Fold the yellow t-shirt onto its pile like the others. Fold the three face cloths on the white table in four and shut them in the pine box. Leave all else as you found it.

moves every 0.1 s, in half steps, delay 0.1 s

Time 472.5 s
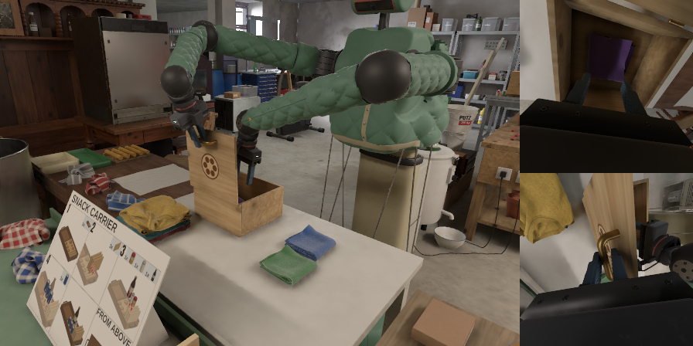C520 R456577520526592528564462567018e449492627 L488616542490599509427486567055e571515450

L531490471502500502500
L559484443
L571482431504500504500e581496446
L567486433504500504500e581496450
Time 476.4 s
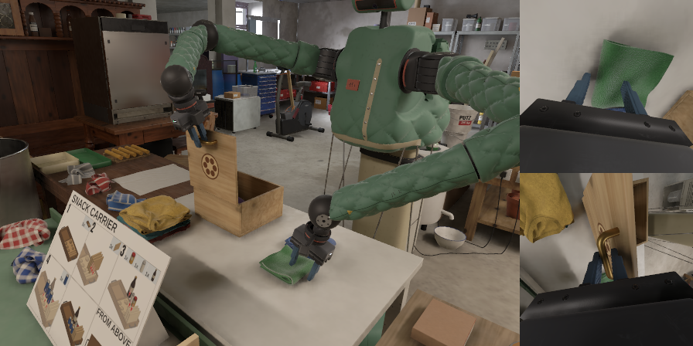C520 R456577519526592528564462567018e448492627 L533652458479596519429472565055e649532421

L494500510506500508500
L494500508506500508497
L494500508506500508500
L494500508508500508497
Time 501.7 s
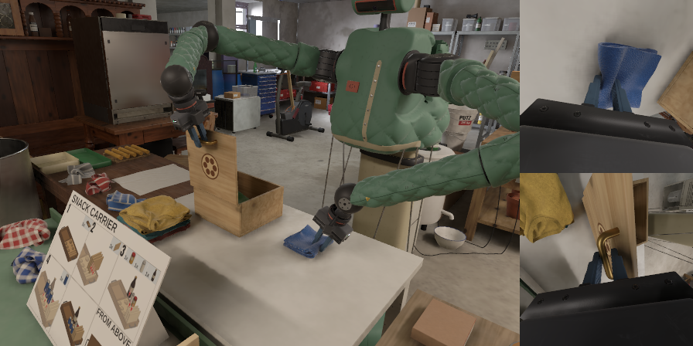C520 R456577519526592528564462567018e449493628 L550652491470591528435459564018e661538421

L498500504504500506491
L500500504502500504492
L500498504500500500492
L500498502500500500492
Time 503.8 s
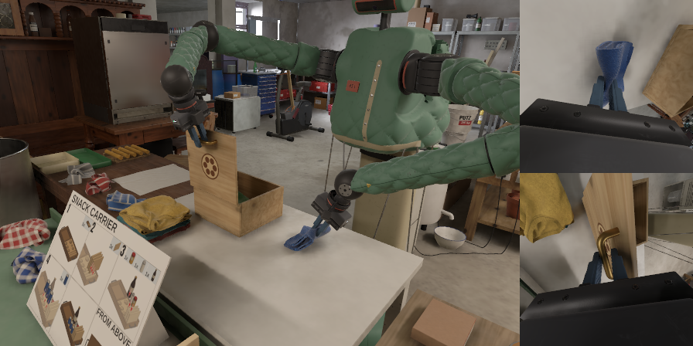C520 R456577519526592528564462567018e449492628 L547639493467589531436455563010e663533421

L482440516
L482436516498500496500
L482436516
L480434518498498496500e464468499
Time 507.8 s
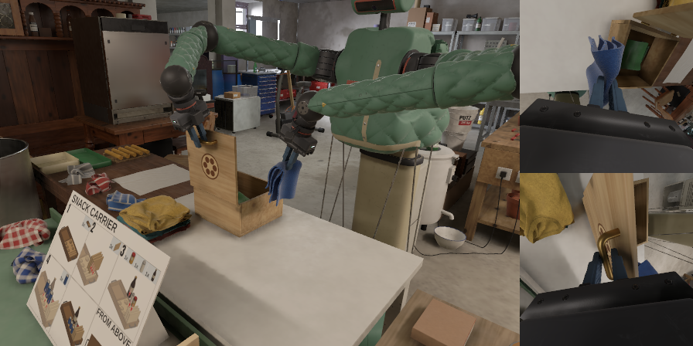C520 R456577520526592528564462567018e449492628 L521591512473593525433463564010e632507423

L443478553498498498500
L443486555
L441492555e411500532
L445498553e413500536
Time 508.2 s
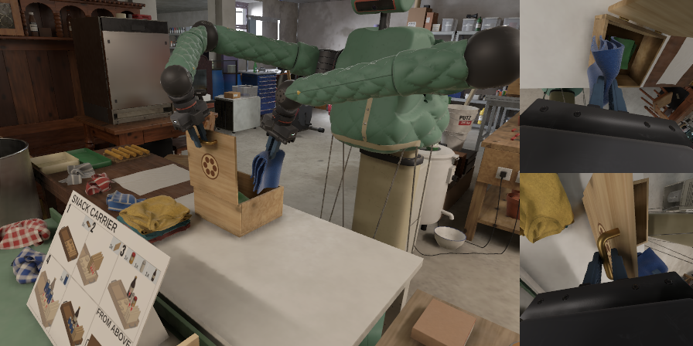C520 R456577520526592528564462567018e449492627 L508587523475594524431466564010e613503428

L445500553
L447502551
L451504547
L455510543e435520533
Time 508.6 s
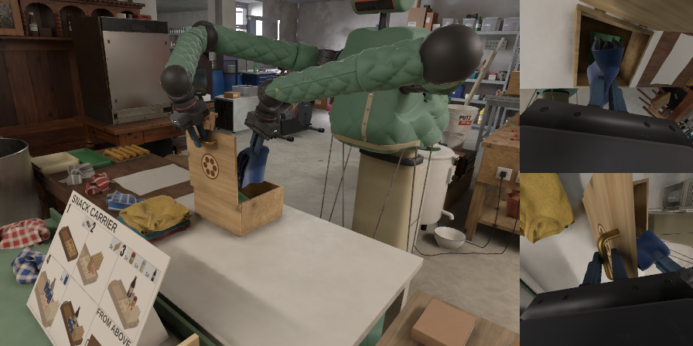C520 R456577520526592528564462567018e449492628 L496587534475594524431466564010e596503435

L459518541e441522531
L463524539502498502500e447530529
L465528535e453530527
L471532529502498502500
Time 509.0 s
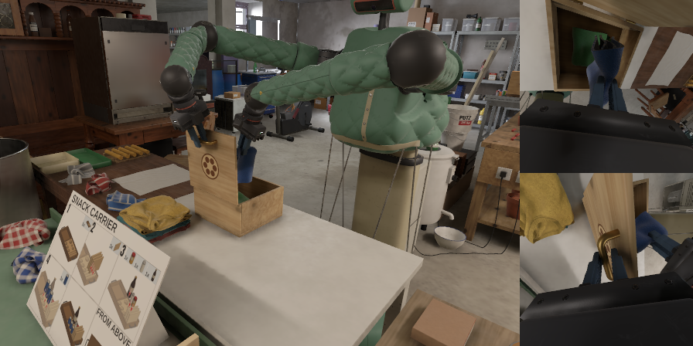C520 R456577520526592528564462567018e449492628 L485591544475594524431465563010e583505442

L476536524
L480536518
L484536516
L488534512
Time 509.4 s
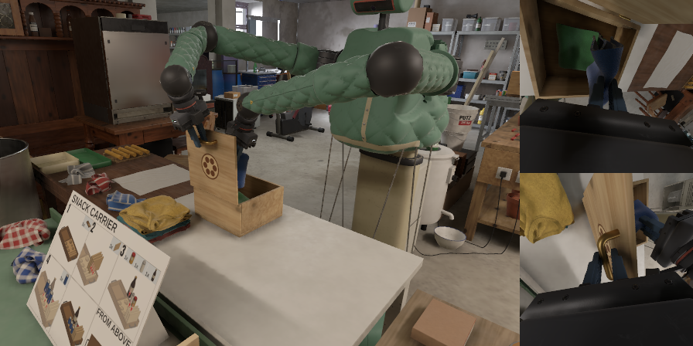C520 R456577520526592528564462567018e449492628 L479600549474593525430464562010e575511447

L492534510500500502500e482530512
L496534508
L498530504502500502500
L500528502500502504500
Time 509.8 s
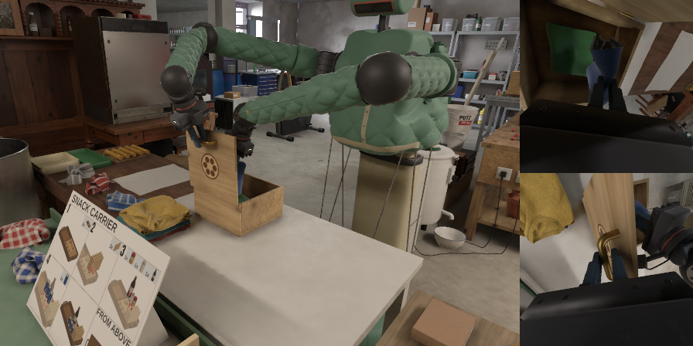C520 R456577520526592528564462567018e449493628 L476608552474593525431464562010e571516449

L504530500498504504500
L506528500498508502500
L508526496498510502500e498520502
L512528494498508502500
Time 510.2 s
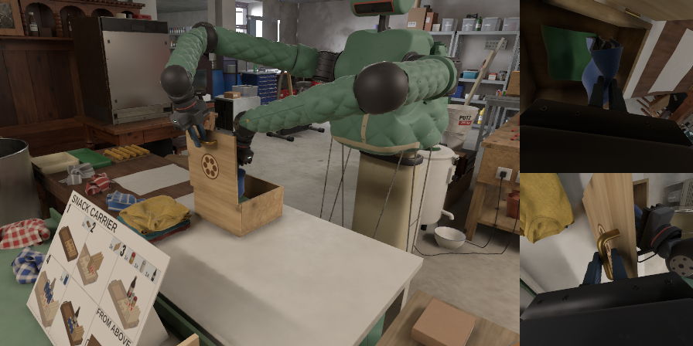C520 R456577520526592528564462567018e449493628 L476615552473593526434463565010e571521450

L514526490496506502500
L518530488496504500500
L516522488
L512514492498502500500
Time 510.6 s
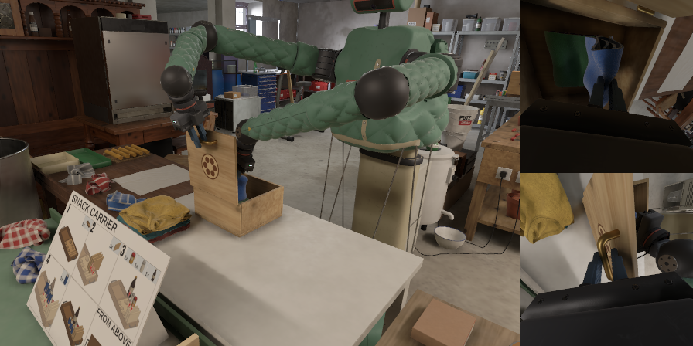C520 R456577520526592528564462567018e449492627 L478622550473593525437464569010e572524449

L506502498
hold
hold
hold
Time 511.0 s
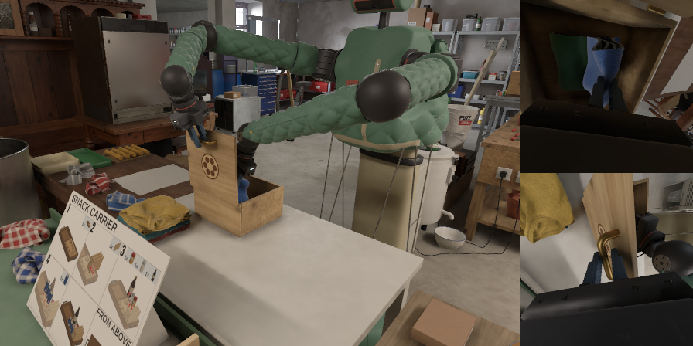C520 R456577520526592528564462567018e449492628 L479624549474593524438464569010e572525449

hold
L504498498
L506498498
L506496498
hold
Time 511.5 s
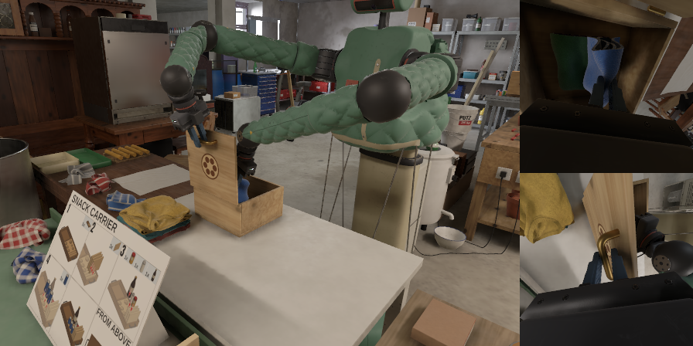C520 R456577520526592528564462567018e449492627 L480624548474593524438464569010e573525448

hold
hold
hold
L512504494500500498500
L520510486500498496500
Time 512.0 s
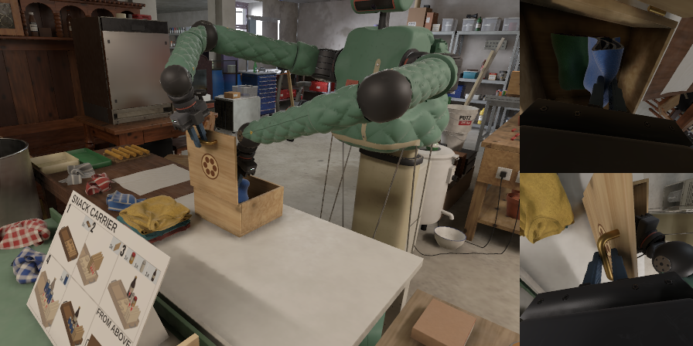C520 R456577520526592528564462567018e449492628 L480624548474593524437465569010e573525448

L522512482498498496500e508508494
L522512482498498496500e506506496
L522510484496496496500e506508496
L522508484496496496500e506506496
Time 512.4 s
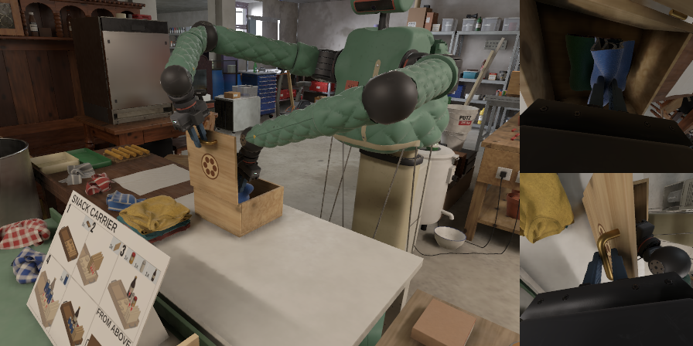C520 R456577520526592528564462567018e449492628 L484627544476594523435467569010e575525446

L516506490e502504498
Le498508502
hold
hold
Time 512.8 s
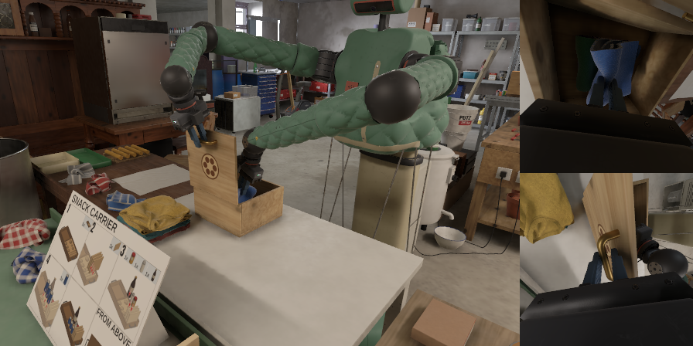C520 R456577520526592528564462567018e449493628 L486628542477595521434469568010e576525445

hold
hold
hold
hold
L508498496496506500500
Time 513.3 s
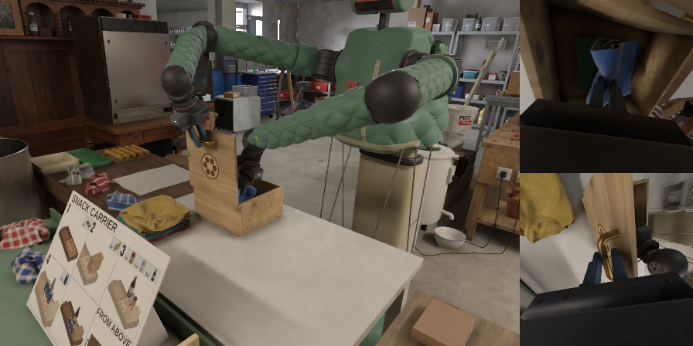C520 R456577520526592528564462567018e449492628 L486628542477595521434469568010e576525445

L510500494494514500500
L512502492494516500500
L512504492494516500500
L512506492494516500500
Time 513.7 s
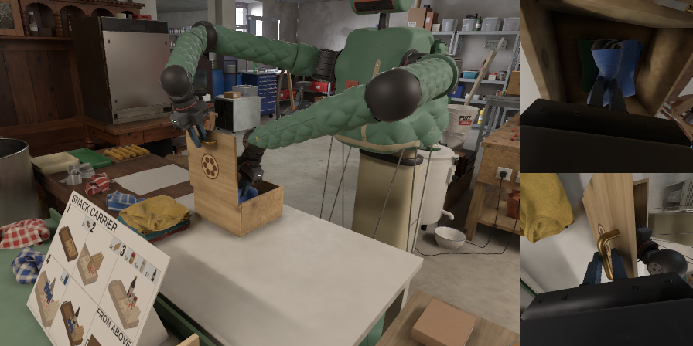C520 R456577520526592528564462567018e449492628 L488629541479596520440472575010e577524445

L512508494494512498500
L508506496496508498500
hold
hold
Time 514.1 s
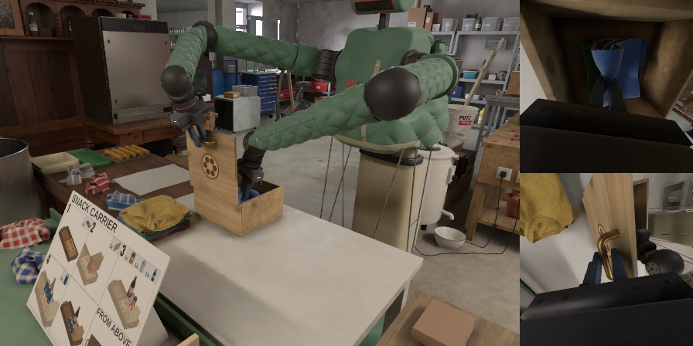C520 R456577520526592528564462567018e449492628 L489631540482597518446475580010e576523446

hold
L504496500500500500540
L504494500500500500540
L506492498500500502540
L506488498500500502535e498498502
L504486498500498500500
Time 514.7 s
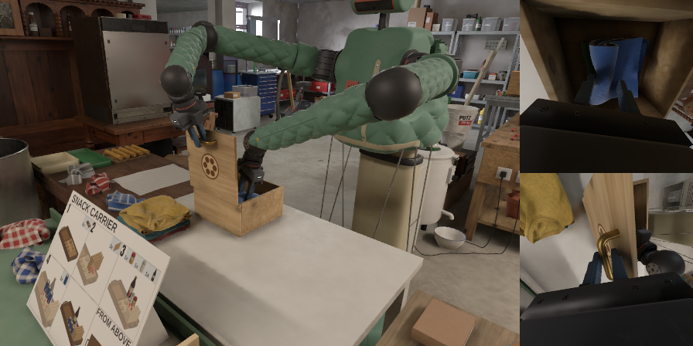C520 R456577520526592528564462567018e449492628 L489630539481597518446474580051e577523445

L504484500500496498500
L504488500
hold
hold
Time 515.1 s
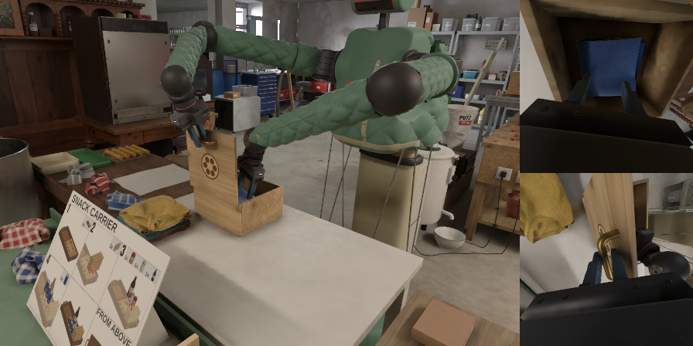C520 R456577520526592528564462567018e449492628 L490628539482597518444475579054e577521445

hold
hold
hold
hold
L506474500500494500500
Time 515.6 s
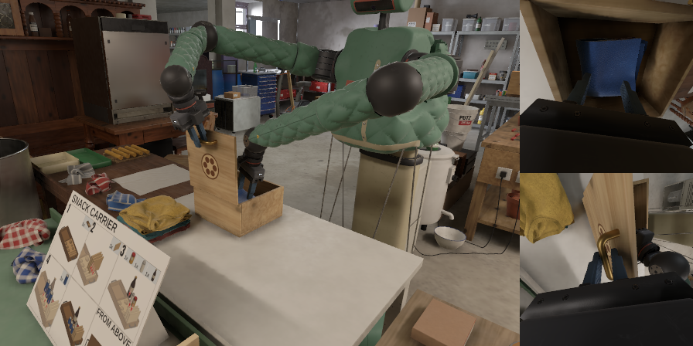C520 R456577520526592528564462567018e449492628 L490628539482597518444475579054e577521445

L508452498500488498500
L510442496500486496500e506470496
L512440496502486494500
L514434494502486494500
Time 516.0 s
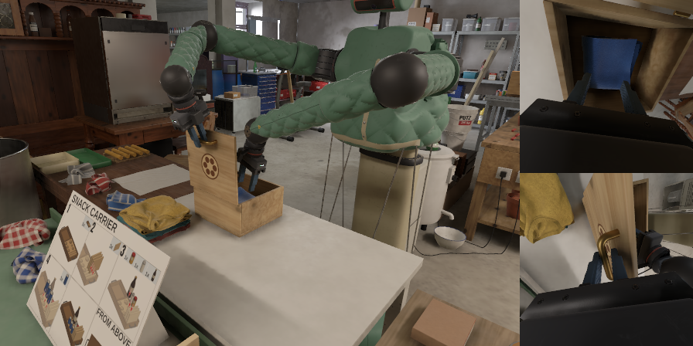C520 R456577520526592528564462567018e448492628 L491618539482597516437476574054e578516444

L516440494500486496500
L510460494500490498500
hold
L502498500
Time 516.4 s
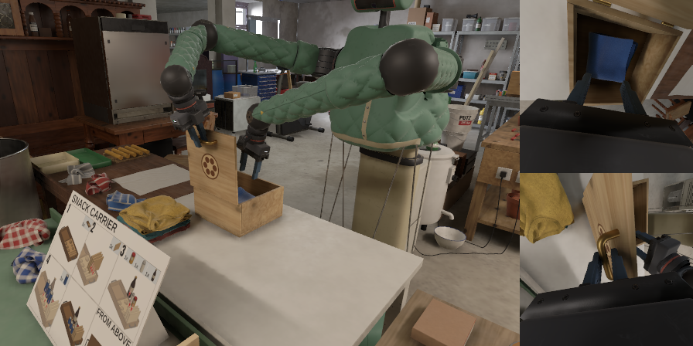C520 R456577520526592528564462567018e448491627 L493609537484597516431477568054e581509442

hold
R504496500500500500494e502520486 L508496498
R504496500 L532488477500498498500
L557478453498496498500
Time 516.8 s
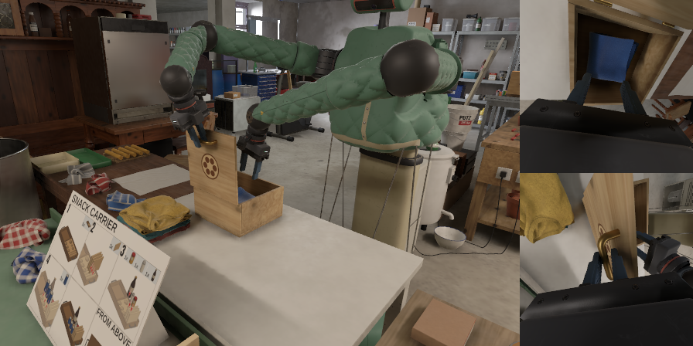C520 R456577520526592528563462567018e448492628 L494609537484597516431478568054e582509442

R504492498500500502496 L567472443498496500500e569484463
L569478443500496498500e571488465
R504496500500500500496 L567482441498498496500e569492469
L565486441496500494500e571494469
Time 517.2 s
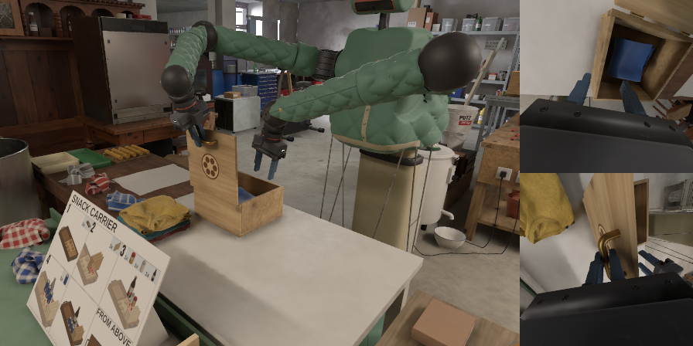C520 R456577520525593528564462567012e449492628 L507604524485598514428479566054e597506434

R502496500 L567490439496500494500e571494473
L567490439496500494500e575494472
L567488439496500494500e572494479
L567490441494500494500e572496481
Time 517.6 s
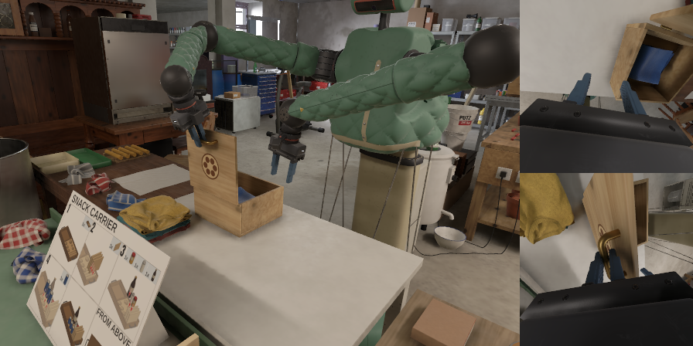C520 R456577520526592528564462567012e449492628 L522602511488599511428484567054e615503428

L567490439494500494500e574498483
L565490441496500494500e572498487
L563496435494500494500e574500487
L559500433494500494500e568504491
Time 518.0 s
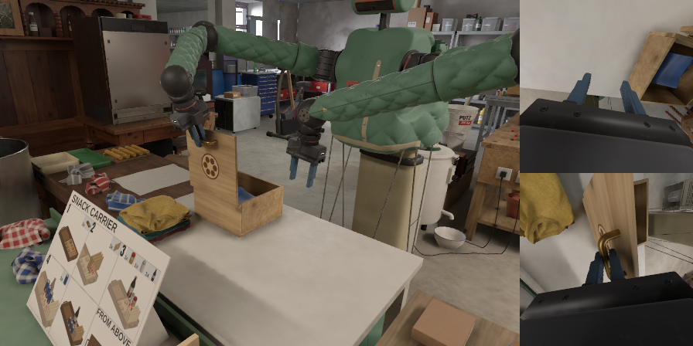C520 R456577520526592528564462567012e449492628 L536600497492599508427489567054e633500423

L557502431494500492500e558504495
L555506431492500492500
L555506429492500492500
L553506435494500492500
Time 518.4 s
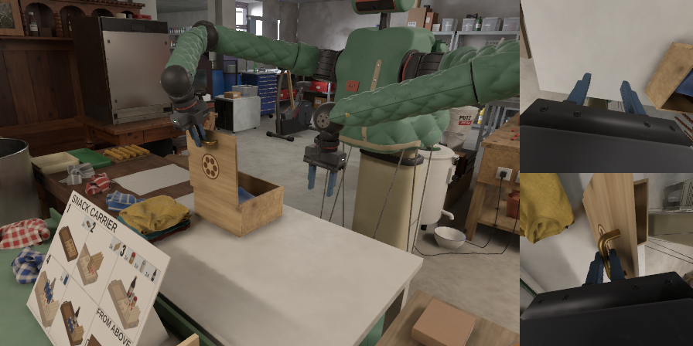C520 R456577520526592528564462567012e449492628 L548602481497600503427496568054e650501422

L531500461e522502502
L510498488496500498500
L500498502
hold
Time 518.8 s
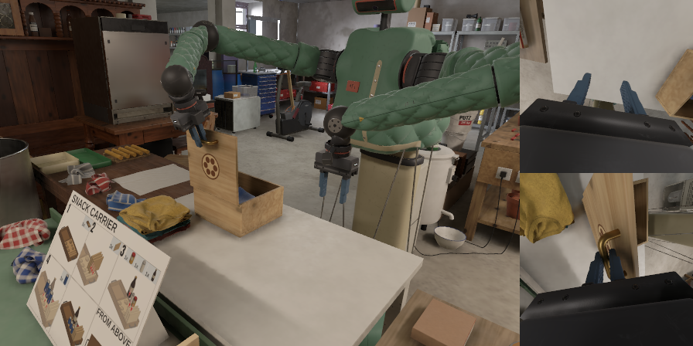C520 R456577520525593528564462567012e449493628 L554602474500600500427500568054e659501422

hold
hold
L500496504
L498496506
hold
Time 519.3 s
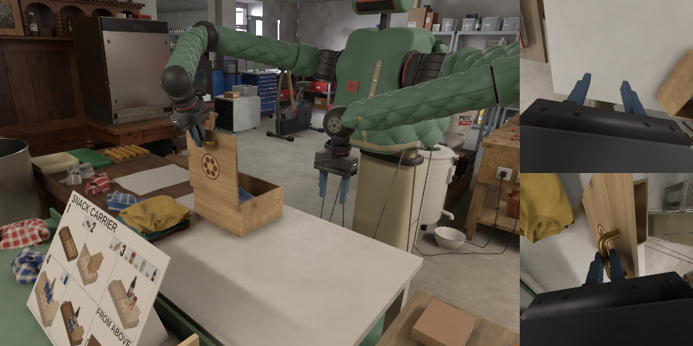C520 R456577519526592528564462567012e449493627 L554602474500600500427500568054e659501422

hold
hold
R508494512498500502500
R516492520496500502500
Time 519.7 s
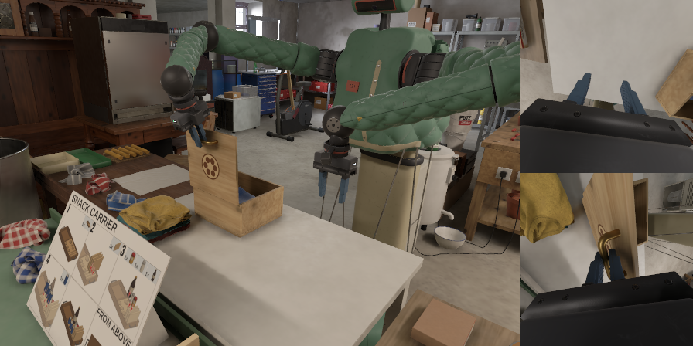C520 R456577520525593528564462567012e449492628 L553602474500600500427500568054e659501422

R523490528494500504500
R527490531494500504500
R531492533494500504500
R533494537494500504500e498496524
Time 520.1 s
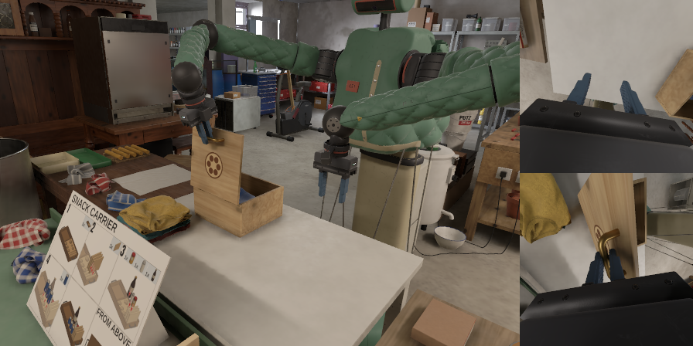C520 R461576525522595524565467569012e448491635 L553602474500600500427500568054e659501422

R533498537494500506500
R535500537494500506500
R533500535494500506500
R535502535494500504500
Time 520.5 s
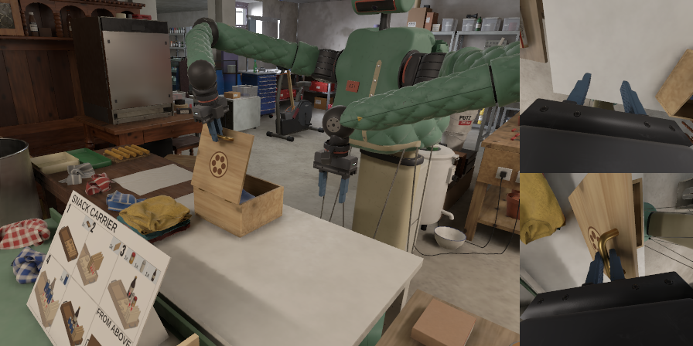C520 R469576533517597519567474570012e448489643 L553602474500600500427500568054e659501422

R535506535494500504500
R535508535492500506500e498504524
R535510535492500506500e500502520
R535512535494500506500e498508520
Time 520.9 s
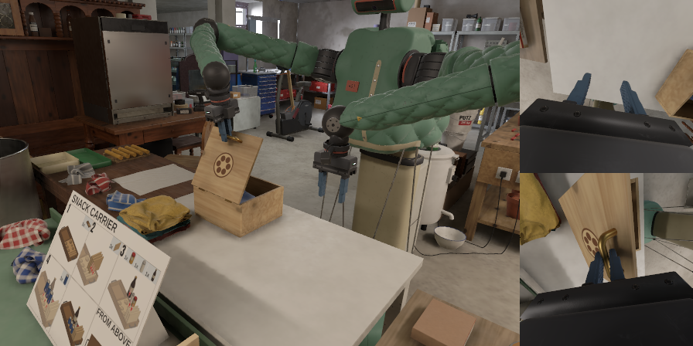C520 R475579540512598514568482571012e448488652 L553602474500600500427500568054e659501422

R533516533494500504500e498512518
R531518531494500504500
R531520529494502504500
R531522529494502506500
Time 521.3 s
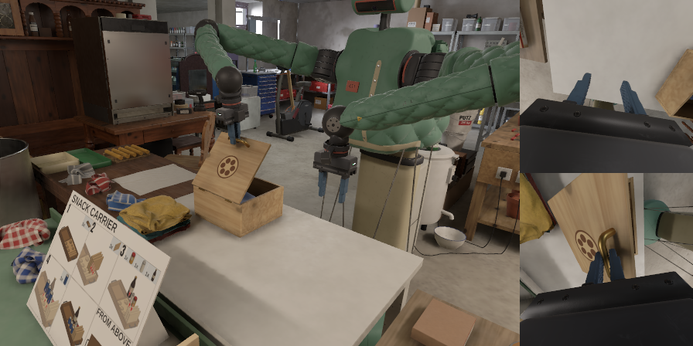C520 R482583547508599509568488572012e448489659 L553602474500600500427500568054e659501422

R529526529492500506500
R529528527492500504500
R529530525494500504500e496516506
R526530523494502506500e496514504
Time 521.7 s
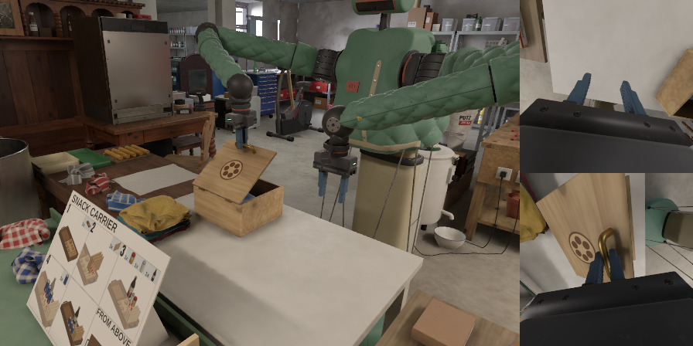C520 R488590553503600503569495573012e447492664 L553602475500600500427500568054e658501422

R524534524494502506500e496520504
R524536524494500506500e496524502
R520536522492500506500e496526504
R520538520492500504500e496526502
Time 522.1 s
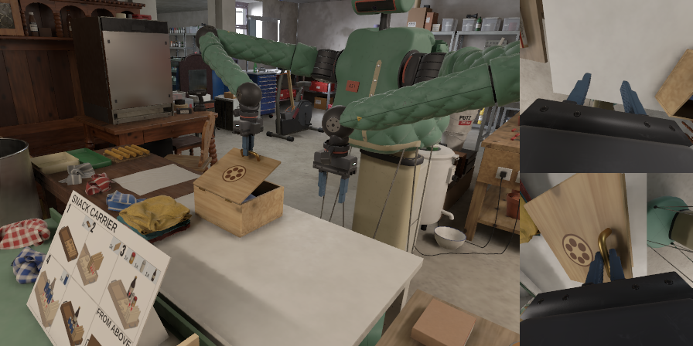C520 R493598558498600498569503572012e447495666 L553602474500600500427500568054e658501422

R518536516494500504500
R514534514496500504500
R512532512496500504500
R510528510496500504500
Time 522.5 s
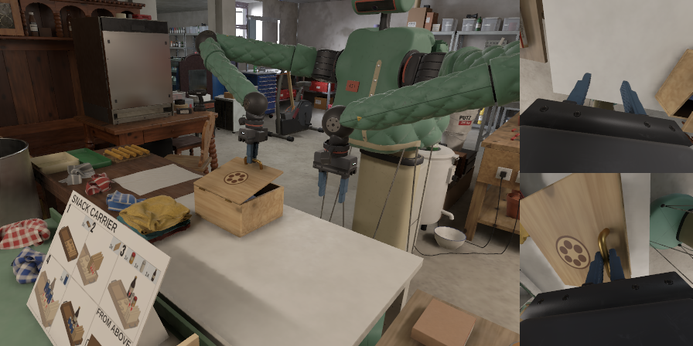C520 R496607561494600494569509572012e446500668 L553602474500600500427500568054e658501422

R508526508496500504500
R508526508496500502500
R506522506496500502500e498518492
R506518506e498512490
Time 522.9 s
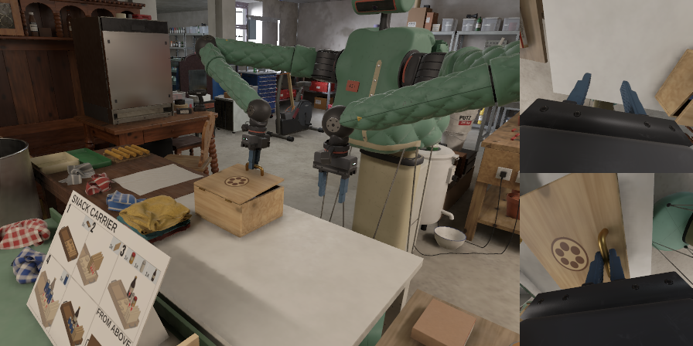C520 R497613563491599490568513572012e446505668 L553602474500600500427500568054e658501422

R504514504498500502500e498510490
R504512504498500502500e498510492
R504508502
R502506502
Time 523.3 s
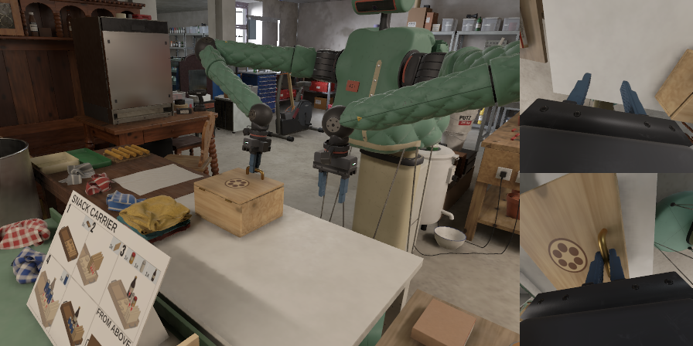C520 R498616564490599489568515572012e445507667 L553602474500600500427500568054e658501422

R502502502
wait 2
R502500502500500500528
hold
R502498500
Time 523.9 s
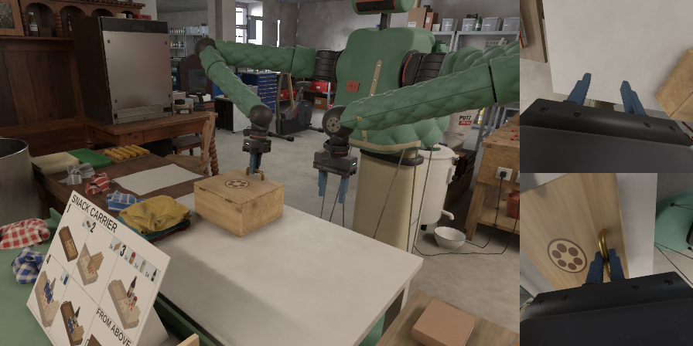C520 R498617564490599489568515572012e445508667 L553602474500600500427500568054e658501422

hold
hold
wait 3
R500500502
hold
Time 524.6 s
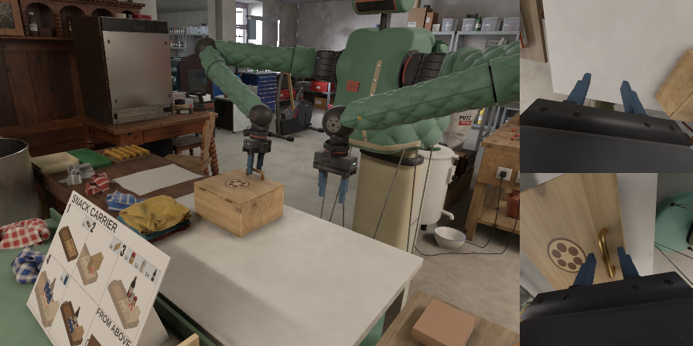C520 R498617563490599489568515572040e445508667 L553602474500600500427500568054e658501422

hold
hold
R506474504
R508452508
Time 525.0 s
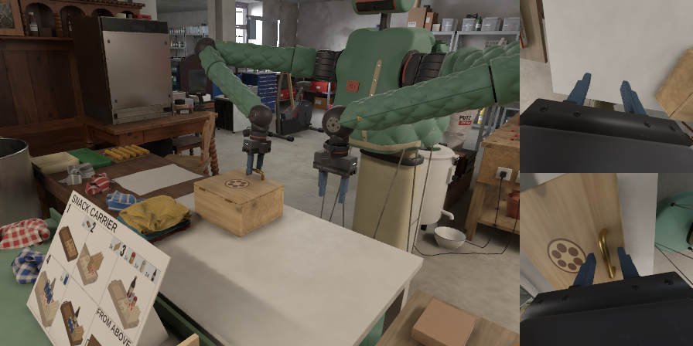C520 R498617564490599489568515572040e445508667 L553602474500600500427500568054e658501422

R506442508e506470510
R508440508e506466510
R506432510502500498500e508462516
R502422516506500494500e512460524
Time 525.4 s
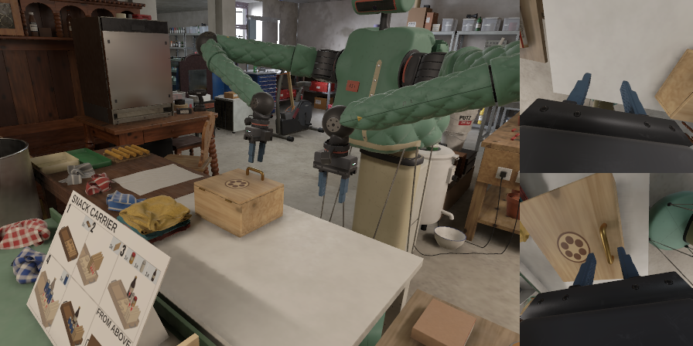C520 R499604565490599489568515572040e447501671 L553602474500600500427500568054e658501422

R500418516508500492500e513460526
R502422516508500492500e512466520
R502450510506500496500
hold
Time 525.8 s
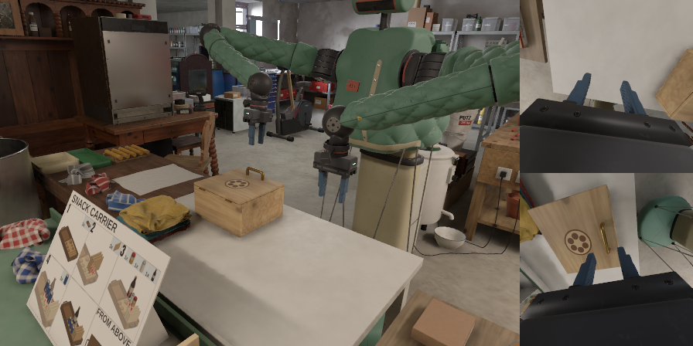C520 R499588568495600494569508572040e450492678 L553602474500600500427500568054e658501422

R500498502
hold
hold
hold
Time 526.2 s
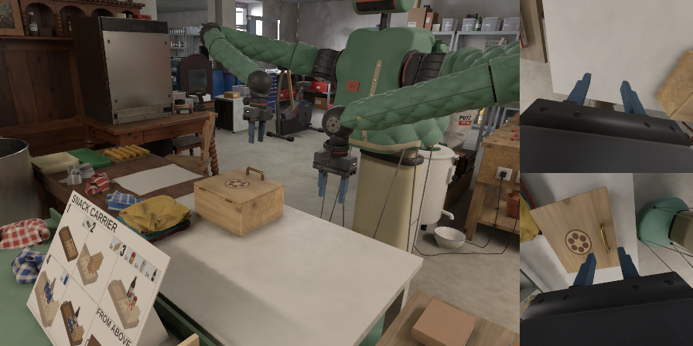C520 R499587568495600495569507572040e450492678 L553602474500600500427500568054e658501422

hold
hold
hold
hold
